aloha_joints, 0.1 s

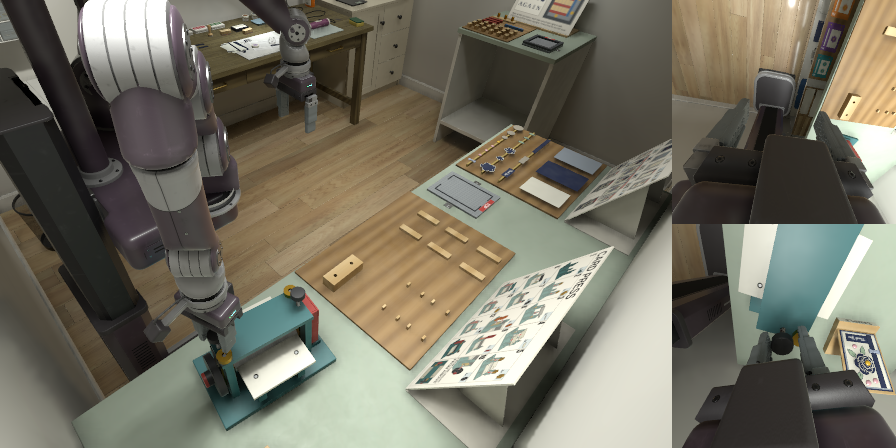R joints 122 26 17 142 8 -5 -149, -56 -368 1024, -1 1 -100, 32 -95 -2, 39. L joints -33 20 26 85 0 49 33, 412 -42 1148, 0 0 -100, 0 -100 0, 94. Torso joints 864. Base. Camera -198 -769 1679, 53 49 -69, 71 -70 5
[-0.577, 0.346, 0.459, 1.476, 0.000, 0.862, 0.577, 1.00, 2.137, 0.458, 0.297, 2.480, 0.139, -0.085, -2.604, 0.42, 0.864, 0.000, 0.000, 0.000]

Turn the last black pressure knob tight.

[-0.578, 0.347, 0.458, 1.475, -0.001, 0.862, 0.578, 1.00, 2.135, 0.460, 0.292, 2.480, 0.154, -0.083, -2.608, 0.00, 0.864, 0.000, 0.000, 0.000]
